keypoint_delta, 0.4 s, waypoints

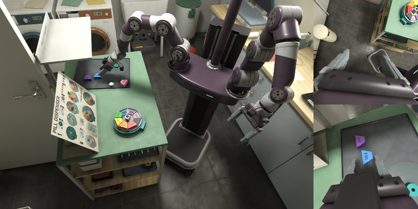R -362 939 1026, -70 72 -6, -7 1 100, 52. L 381 701 425, -42 90 -12, -31 -1 95, 94. Base. Camera 1009, 3 79 62, 100 -4 0

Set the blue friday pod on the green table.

R497504505502501500499499500 L500500500 B500500500
